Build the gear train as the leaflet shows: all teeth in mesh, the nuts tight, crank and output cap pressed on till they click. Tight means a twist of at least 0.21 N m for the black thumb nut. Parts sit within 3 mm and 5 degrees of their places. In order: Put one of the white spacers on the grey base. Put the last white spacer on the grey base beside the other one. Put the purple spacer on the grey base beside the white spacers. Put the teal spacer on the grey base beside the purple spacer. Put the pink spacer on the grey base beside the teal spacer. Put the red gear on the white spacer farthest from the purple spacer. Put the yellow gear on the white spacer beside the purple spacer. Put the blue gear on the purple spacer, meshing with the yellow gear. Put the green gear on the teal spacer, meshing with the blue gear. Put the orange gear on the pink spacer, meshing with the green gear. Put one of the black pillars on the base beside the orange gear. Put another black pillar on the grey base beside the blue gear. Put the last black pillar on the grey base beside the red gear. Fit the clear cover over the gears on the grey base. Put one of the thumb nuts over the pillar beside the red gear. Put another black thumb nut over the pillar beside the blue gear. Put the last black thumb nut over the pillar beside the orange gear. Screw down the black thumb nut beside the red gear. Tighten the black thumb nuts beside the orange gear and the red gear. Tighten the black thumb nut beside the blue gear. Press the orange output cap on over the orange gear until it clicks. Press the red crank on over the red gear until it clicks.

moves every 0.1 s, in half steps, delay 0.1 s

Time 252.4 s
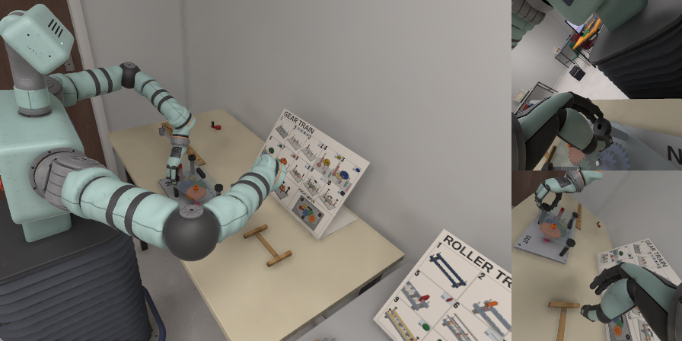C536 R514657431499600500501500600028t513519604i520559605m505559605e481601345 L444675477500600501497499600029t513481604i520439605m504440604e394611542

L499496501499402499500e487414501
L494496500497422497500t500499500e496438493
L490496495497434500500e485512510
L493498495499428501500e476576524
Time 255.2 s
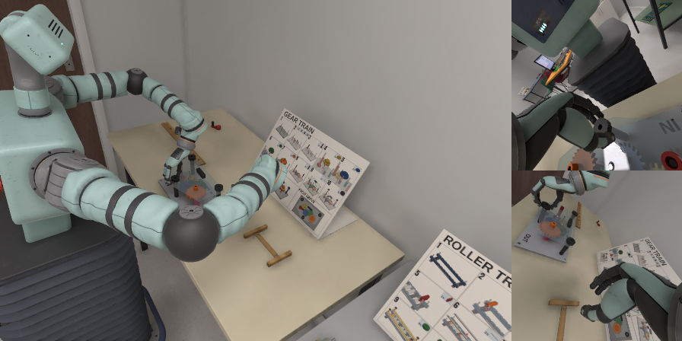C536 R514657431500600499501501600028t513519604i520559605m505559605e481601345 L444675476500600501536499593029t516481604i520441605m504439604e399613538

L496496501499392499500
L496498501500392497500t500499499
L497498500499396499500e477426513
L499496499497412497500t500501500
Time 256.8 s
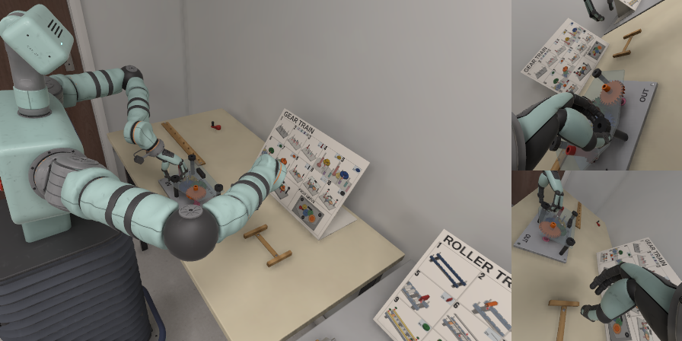C536 R514657431500600499501501600028t513519604i520559605m505559605e481601345 L444675476501600500402500483022t513477604i520443605m505442604e395613541

R499498501 Li497519494m499514495
R498498504 L499498501m499514495
R500498503 Lt504470486i497517494m499513495
Lt503472488i497516494m500512495
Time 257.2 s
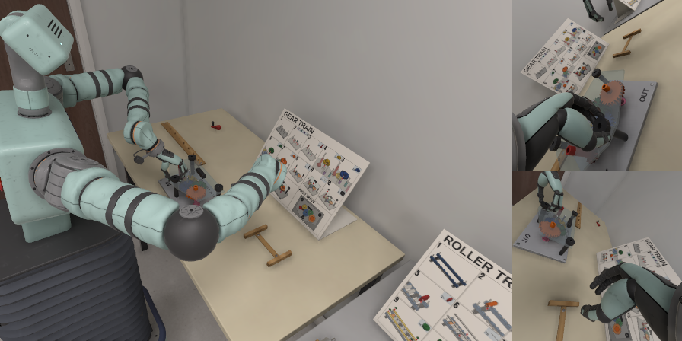C536 R514657431500600499501501600028t513519604i520559605m505559605e481601345 L444675476501600500402501483021t512477604i520444605m505443604e395613541

Lt503475490i498515495m500510496
Lt503477491i497513496m500509497
L499498501500508500500t503478492i498512496m500508497
L499498501500546500500t502479493
L496500501501586501500
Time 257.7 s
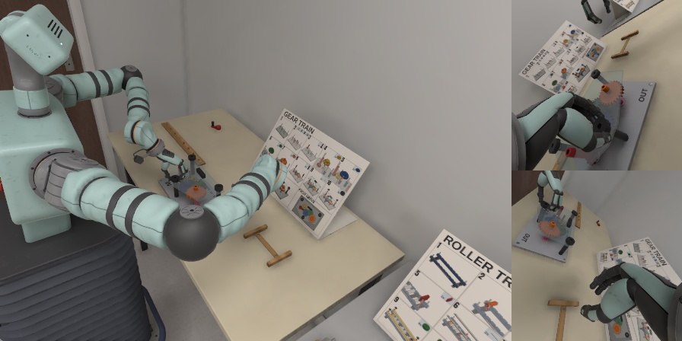C536 R515657431500600500501500600028t513519604i520559605m505559605e481601345 L444675476500600500400500490022t513478604i520444605m504443604e395613541

L496500501501604501500t502477492
L496500501499604501500t503475491i498514496m501509497e476440516
L497500500497592500500t503473489i498515495m500511496e506422492
L497498500497576500500t504473489i498516495m500512496
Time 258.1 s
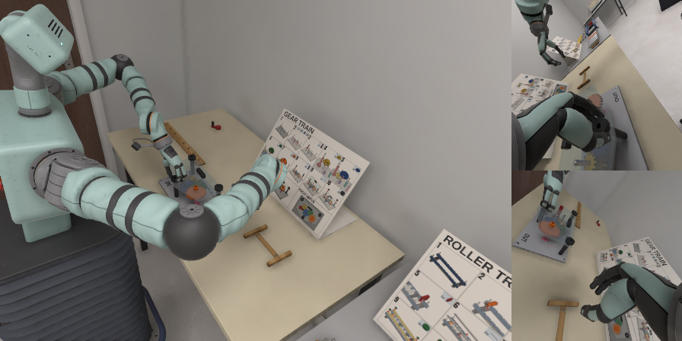C536 R515657431500600499501501600028t513519604i520559605m505559605e481601345 L444675477500600501426499567022t512477604i520444605m505442604e387601546

L499498501500568500500e515486490
L500500500501578499500e505558503
R497496503 L499498501500596500500
L497498500499608501500t503474490m500510497
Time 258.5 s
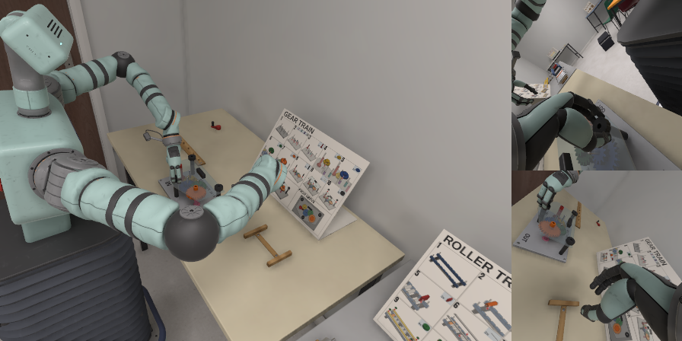C536 R514657431500600499501501600028t513519604i520559605m505559605e481601345 L444675477501600502479499598021t513477604i521444605m504443605e390606545

L497498497499610501500t502477492i497513496m500509497
L497498497499610501500t501489498i499506499m500504499
L496498498501608501500t500499500i500499500m500499500e569508436
L496498498501576501500t500501500
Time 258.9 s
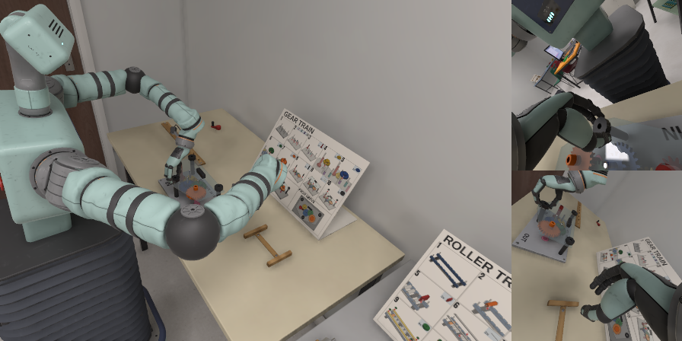C536 R515658431500600499501501600028t513519604i520559605m505559605e481601345 L444675477501600500559500581023t513479605i521444605m504443605e403613534

Li500498500m500498500
L496498501501474499500t499501499i500498500m500497500
L496498501501422499500t499501499i500497500m500497500
L496498501500398500500m500499500e441492555
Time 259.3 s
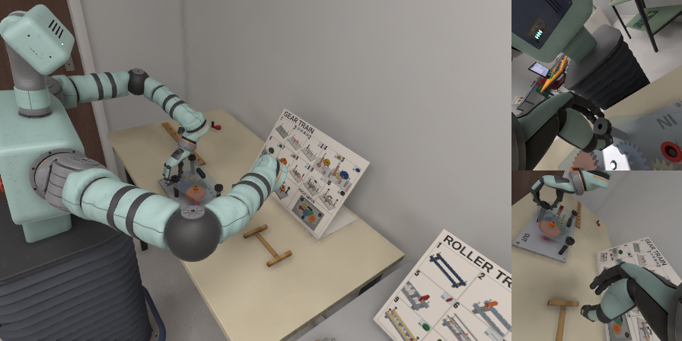C536 R515658431500600500501500600028t513519604i520559605m505559605e481601345 L444675476500600500546499589029t512482604i521441605m504440605e400613537

L497498503500392500500
L497498503500390500500
L499498501500390497500t500501500i500499500
L499496499500402497500i499499500m501499500e489414502
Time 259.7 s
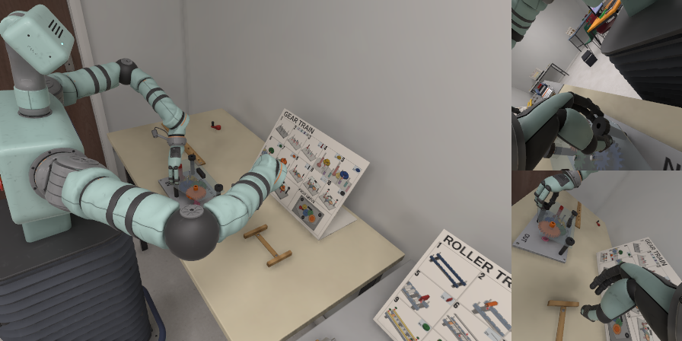C536 R515657431500600499501501600028t513519604i520559605m505559605e481601345 L444676477500600502465498594030t513482604i521440605m504440605e389604545

L495496497497422500500e496444498
L493496498497432500500e479520516
L494498500499424499500e473578521
L497498503500406497500t500500501
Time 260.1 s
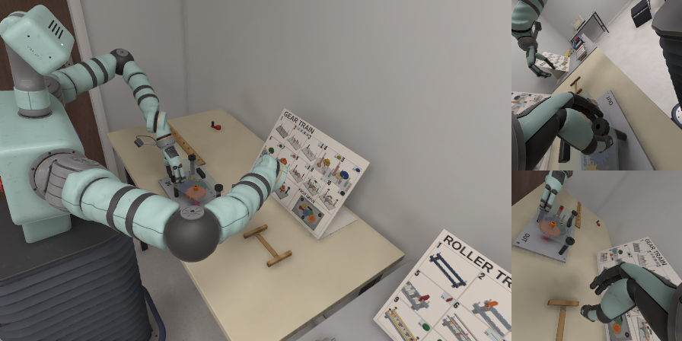C536 R515657431500600500501500600028t513519604i520559605m505559605e481601345 L444676476499600501424498564031t512482604i520439605m505439605e388600546

L500496503500394497500t500496501i500505500m500504501
L501496499500390497500i500505500m500499500
L500496497502416496500t500495500i500503500m500499500
L499496499503462497500t500495500i499499500
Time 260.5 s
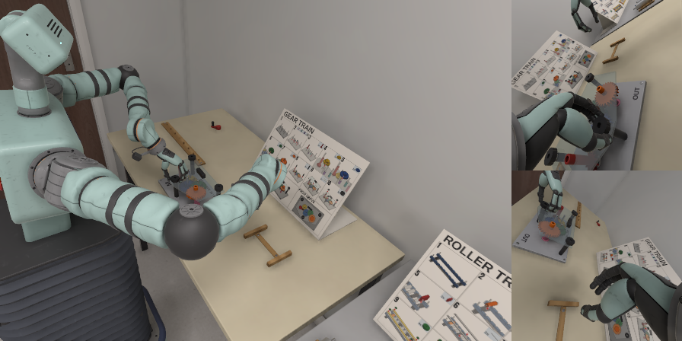C536 R515658431500600499501501600028t513519604i520559605m505559605e481601345 L444676476500600499401500487028t512480605i520442606m505439605e394615542

L496498501503516500500t502487496i499506498m500508498
L497498503501568501500t503474491i498513496m499515496
L497498503501598501500t505466484i498518494m499518493
L496498501500606500500t503468485m499515494
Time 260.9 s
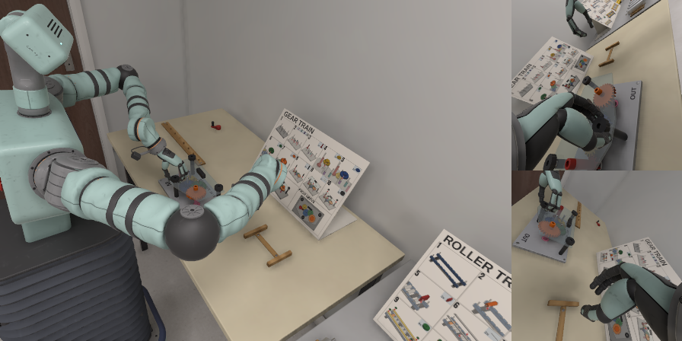C536 R514657431500600499501501600028t513519604i520559605m505559605e481601345 L444676476499600501404499527022t513477604i520443605m505442605e387612546

L497498500500600500500i498518494m500515494e493430507
L497496500499586499500t502470486
L501496501499574499500e516458488
L501498501500578500500t503471487i497516495e512526495
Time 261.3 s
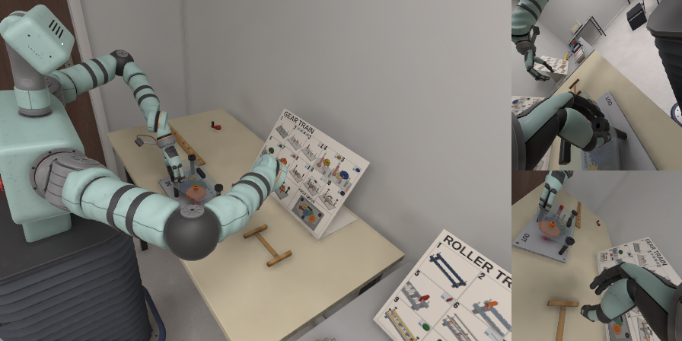C536 R515658431500600499501501600028t513519604i520559605m505559605e481601345 L444676477500600501442500581021t513477604i521443605m504442604e388600546

L500496500501594501500t502472488i497515495m500513495
L499496499499606501500t501474490i498514496
L499496499499608501500t501475490i498514496m500512496
L497496497499610501500t500485496i499508498m501507498
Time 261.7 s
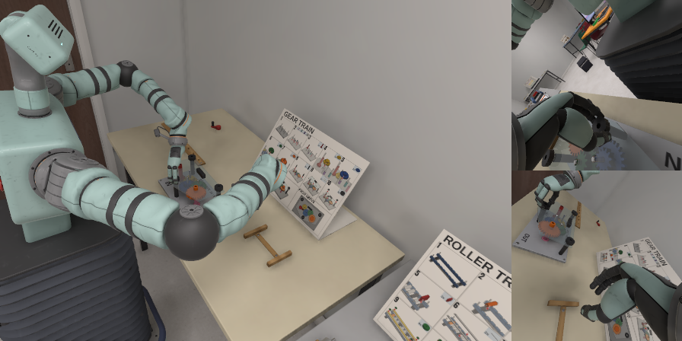C536 R515658431500600499501501600028t513519604i520559605m505559605e481601345 L444676477501600500515499599021t513477604i521443605m504442605e394612542

L497496497500610500500t500499500i499501500m500501500
L497496497500588500500t500501500i500499500m500499500
L497496497503544500500i500498500m500498500e532494467
L496496498503492500500t499500500i500498500m500497500
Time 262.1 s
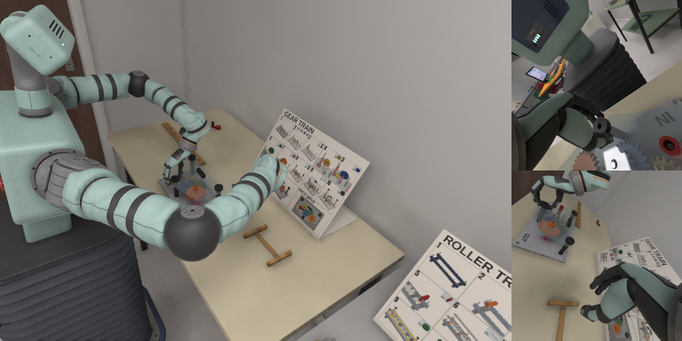C536 R515657431500600499501501600028t513519604i520559605m505559605e481601345 L445676476501600500569500573026t515480605i520442605m504442605e405614532

L496498501501438501500t499501499i500497500m500497500
L496498501500404500500
L494498502500392500500t500500499i500499500m500501500e436486554
L497496503500390500500i500501500m500501500
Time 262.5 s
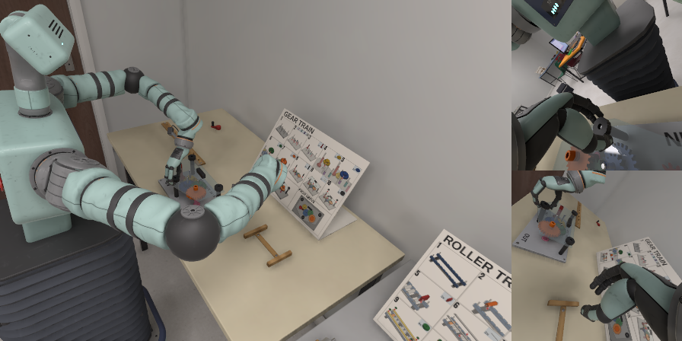C536 R515657431500600499501501600028t513519604i520559605m505559605e481601345 L444676477500600501512499599030t513482604i520439605m504439605e394612541

L499498501501390499500
L497498500500398497500t500502500e480426510
L496496498497416497500i500499500
L495496497497428500500e487498509
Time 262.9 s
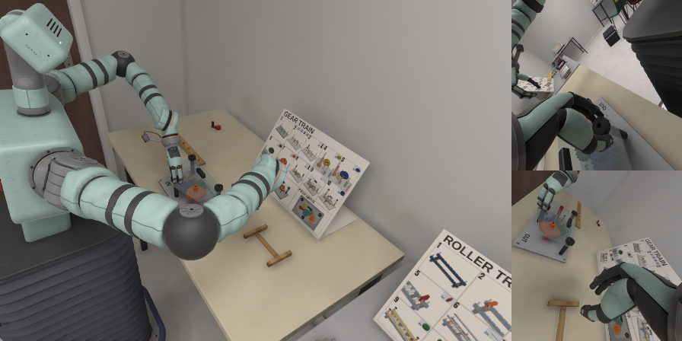C536 R515657431500600500501500600028t513519604i520559605m505559605e481601345 L444676477500600501441499581030t513482604i520440605m504440605e389599545

L494498500499426499500m500499500e479560516
L497498503500412497500t500500501m501499500
L500496503500398497500t500497501i500504500
L500496500500392497500t500496500i500505500
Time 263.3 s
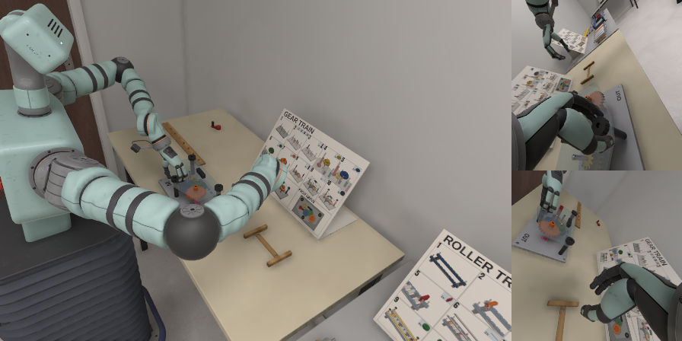C536 R515657431500600499501501600028t513519604i520559605m505559605e481601345 L444676477499600500404499527031t513483604i520440605m505439605e387611546

L499496499500406497500t500495500
L499496499503448497500t500495500i499499500
L497496500504484499500t500499500i499501500
Lt501488497i499507499m500506499
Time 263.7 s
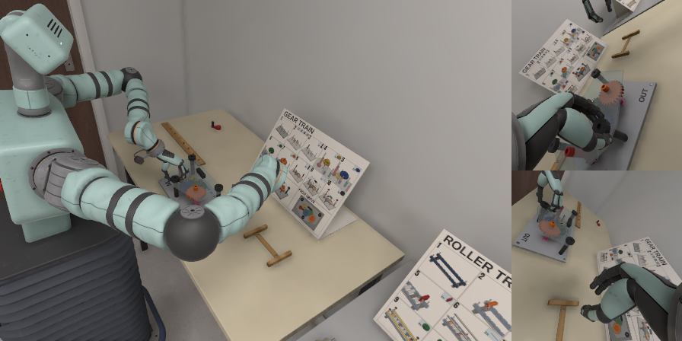C536 R515658431500600500501500600028t513519604i520559605m505559605e481601346 L444676476501600500402501483027t513480605i520441606m505439605e394615541

Lt502482494i499511497m500509497
L499498501500514500500t501485496i499509498m500506498
L499498501500554500500t501483495i498512497m499507498
L496498501501592501500t501479493i498513496m499508497
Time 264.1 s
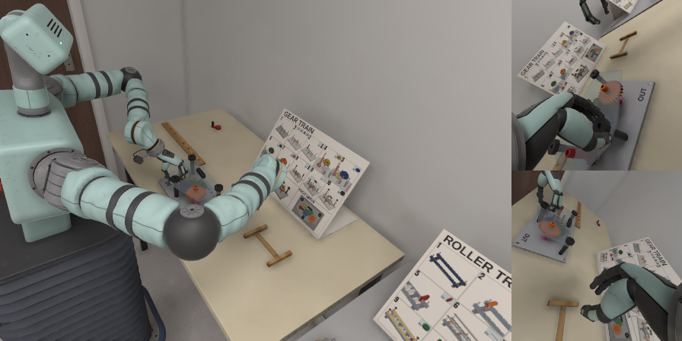C536 R515658431500600500501500600028t513519604i520559605m505559605e481601346 L444676476500600500400500501023t513478604i520443605m505442604e391615544

L496500501501606501500t502475491i498514496m499510497e460454530
L496500501499604501500t502472489i498517495m500512496
L496498501497590500500t503470487i498518494m500514495e509424492
L499496501497574500500t504469486i498519493m500515494
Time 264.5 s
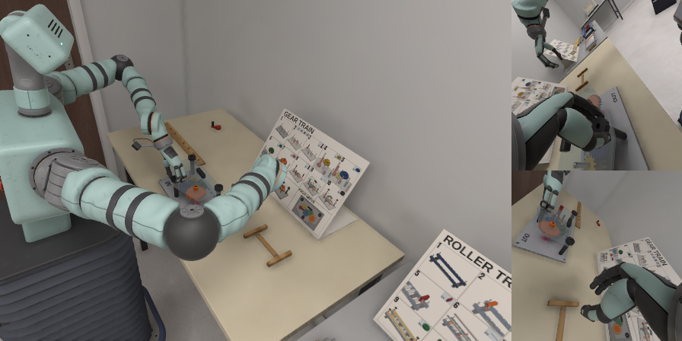C536 R515658431500600499501501600028t513519604i520559605m505559605e481601345 L444676476500600501428499570022t512477604i520444606m505442604e387601546

L501498501500570500500t505471488i498517494m500514495e512504492
L501498501501586499500t504472488i497516494m500513495
L497498500499602501500t503473489i497515495m500510496
L497498500499608501500t502476491i497514496m500510497
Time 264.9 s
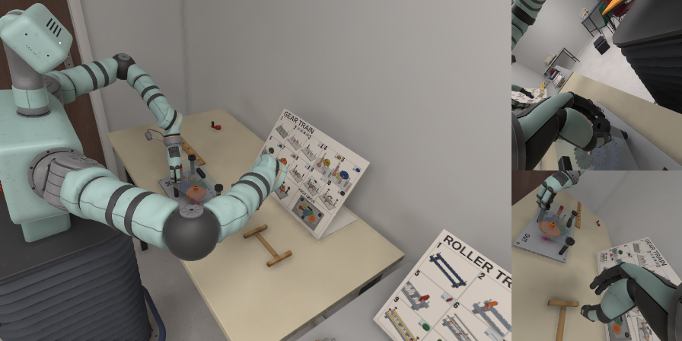C536 R514657431500600499501501600028t513519604i520559605m505559605e481601345 L444676477500600501485499599022t513477604i520444605m505442604e391608544

L499498499499610501500t502482494i498510497m500507498
L497496497499610501500t500494498i499504499m500503499
L497496497500602500500t500501500i501500500m499500500
L496498498500564500500i501499500m500499500
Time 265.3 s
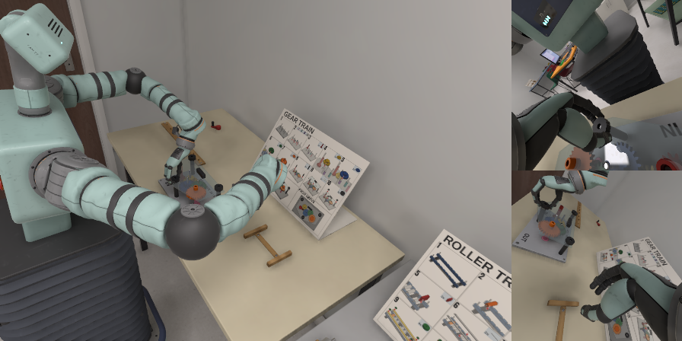C536 R515658431500600499501501600028t513519604i520559605m505559605e481601345 L444676477500600500555500584024t513479604i520443606m505442605e400613536

L496498498500514500500t499501500i500498500m500498500
L496496501501458499500t499501500i500497500m500497500e480496523
L496498501501412499500t499501500i500497500m500497500
L496498501500394500500m500499500e437490556
